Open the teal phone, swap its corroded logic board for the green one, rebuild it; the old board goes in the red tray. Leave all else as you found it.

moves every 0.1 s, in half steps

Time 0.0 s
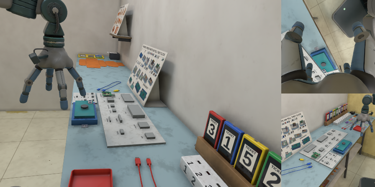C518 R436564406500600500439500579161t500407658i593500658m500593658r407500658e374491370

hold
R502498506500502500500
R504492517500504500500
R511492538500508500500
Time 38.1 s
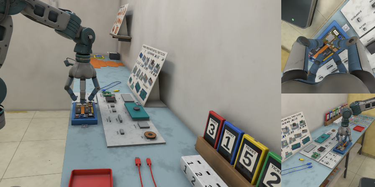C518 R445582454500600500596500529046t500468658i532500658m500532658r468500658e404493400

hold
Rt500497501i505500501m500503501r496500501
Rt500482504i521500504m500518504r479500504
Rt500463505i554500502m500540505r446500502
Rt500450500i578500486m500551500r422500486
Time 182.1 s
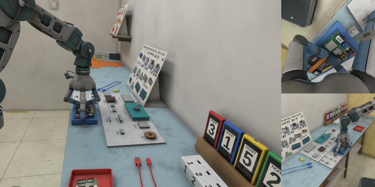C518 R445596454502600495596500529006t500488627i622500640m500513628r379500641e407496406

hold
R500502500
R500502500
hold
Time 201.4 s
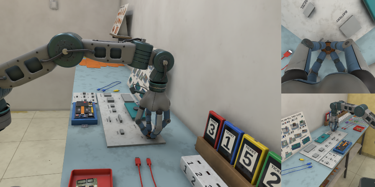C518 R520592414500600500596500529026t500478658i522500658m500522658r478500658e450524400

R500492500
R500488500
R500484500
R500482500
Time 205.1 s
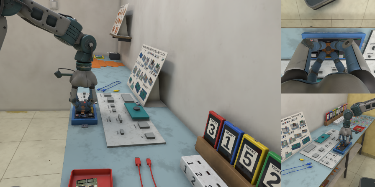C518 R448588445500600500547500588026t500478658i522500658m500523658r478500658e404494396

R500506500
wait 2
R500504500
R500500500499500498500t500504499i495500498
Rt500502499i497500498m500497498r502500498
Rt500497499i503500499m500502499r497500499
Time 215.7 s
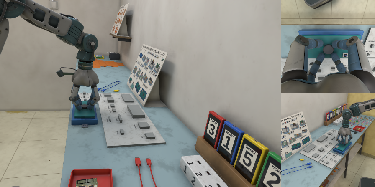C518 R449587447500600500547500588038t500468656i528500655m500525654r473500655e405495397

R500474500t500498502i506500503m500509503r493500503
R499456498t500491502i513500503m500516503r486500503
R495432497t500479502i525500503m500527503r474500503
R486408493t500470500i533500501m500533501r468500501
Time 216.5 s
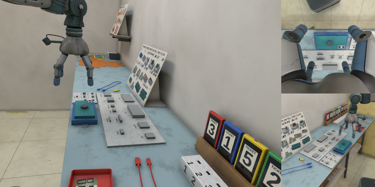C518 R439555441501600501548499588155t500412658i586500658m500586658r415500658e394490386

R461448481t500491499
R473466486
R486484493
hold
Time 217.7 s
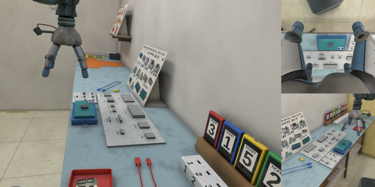C518 R434549439500600500547500588161t500406657i594500657m500594657r407500657e390489381

done
